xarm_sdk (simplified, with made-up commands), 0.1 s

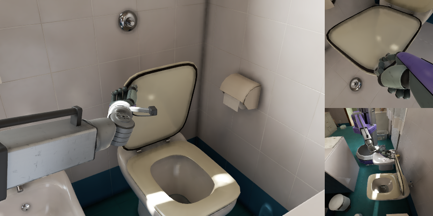R 501 686 733, 2 81 59, 3 59 -81, 0, tips 32 78 94, 29 113 114, 5 29 74, -8 26 69, -19 29 64. Camera 538 -155 1115, 7 86 -50, 100 -8 0
arm.set_servo_cartesian([500.6, 685.6, 733.0, -53.8, -0.7, -1.9])
arm.set_gripper_position(0)
arm.move_thumb(32.3, 78.2, 94.5)
arm.move_index(29.0, 113.0, 114.1)
arm.move_middle(5.4, 28.7, 74.1)
arm.move_ring(-7.8, 26.0, 68.6)
arm.move_little(-19.0, 28.6, 64.4)

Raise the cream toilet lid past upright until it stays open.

arm.set_servo_cartesian([481.0, 729.6, 743.4, -57.6, -0.5, 0.8])
arm.move_thumb(32.2, 78.1, 94.4)
arm.move_index(28.2, 112.8, 114.5)
arm.move_middle(5.4, 28.6, 74.6)
arm.move_ring(-8.1, 26.1, 68.2)
arm.move_little(-18.2, 28.8, 64.5)
